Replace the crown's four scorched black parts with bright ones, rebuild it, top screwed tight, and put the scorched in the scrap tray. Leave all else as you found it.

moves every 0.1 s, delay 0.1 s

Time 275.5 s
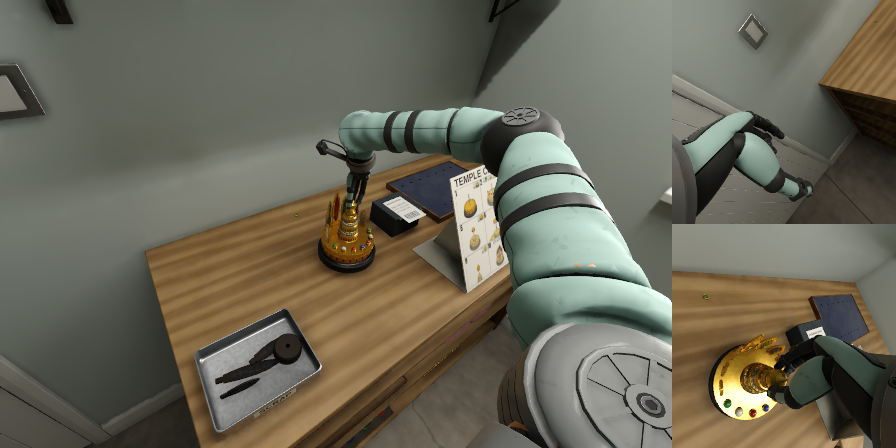C539 R516603398482594471550534580019t512524604i520556606m505555605e560535337 L376563263500600500542500409046t513501604i513420605m505463562e397507169 E465535

R501499497500527500500
Rt509527489
hold
hold
R501499497499522500500
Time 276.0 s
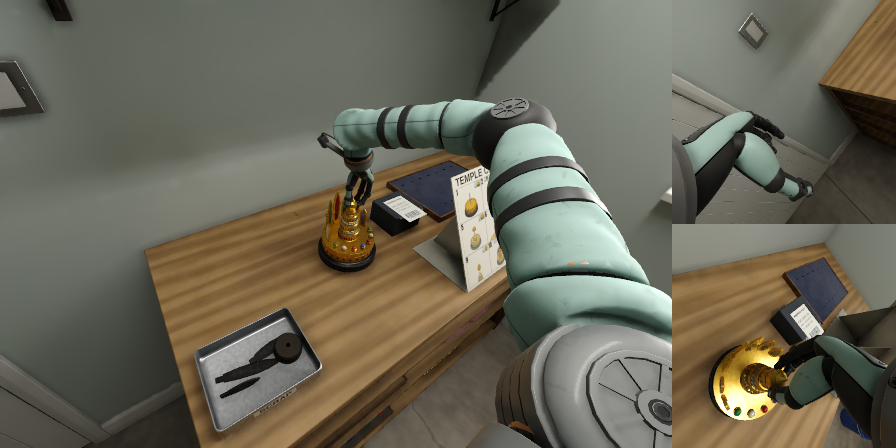C539 R516603398474594479572534561019t511524604i520556605m505556605e558533337 L377562263500600500542500409046t513501604i513420605m505463562e397507169 E465535

R501499497499540500500
R500499497500529499500
hold
hold
Rt511527489
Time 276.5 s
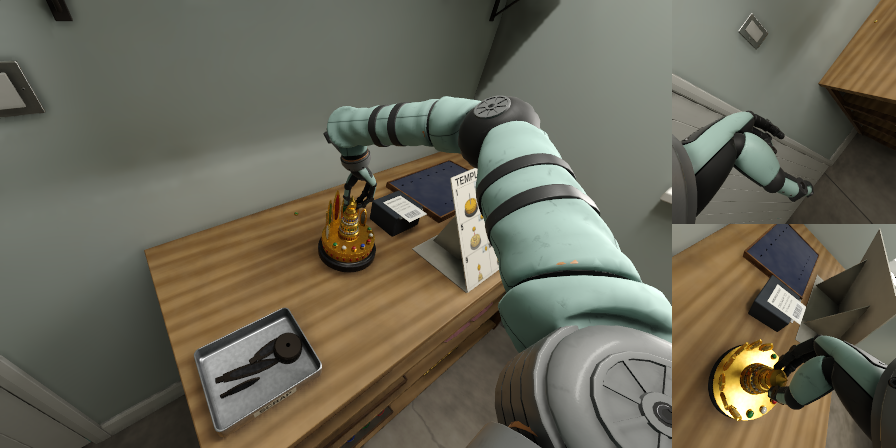C539 R516603398468594490589534529019t510524604i520555605m505556605e554532338 L377562263500600500542500409046t513501604i513420605m505463562e397507169 E465535

R500499498500502500500
R500499498500512500500
R500499497499521501500
R500499498499515500500t512527488i497485494
R500499498
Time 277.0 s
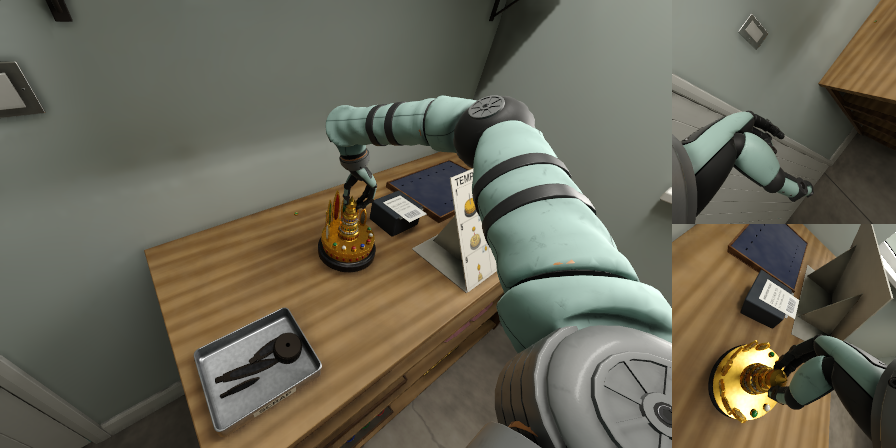C539 R516603398466594495593534514019t510523604i520555605m506556605e552532338 L377562263500600500542500409046t513501604i513420605m505463562e397507169 E465535

R500499498500502500500
Rt513528488
hold
R500499498500503500500
R500499498500515500500
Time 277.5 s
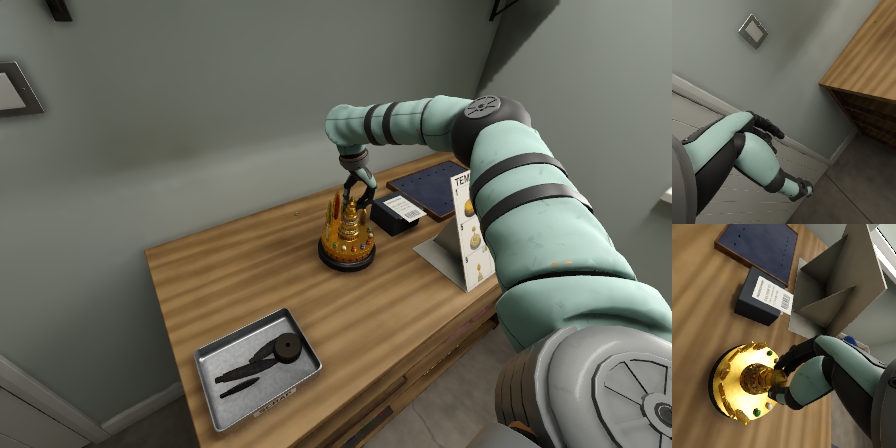C539 R516603398466594497594534510019t510523604i520555605m506555605e551532338 L377562263500600500542500409046t513501604i513420605m505463562e397507169 E465535

R500499497499526501500t514528488
R500499497499519501500
R500499498500507500500
hold
Rt515528488
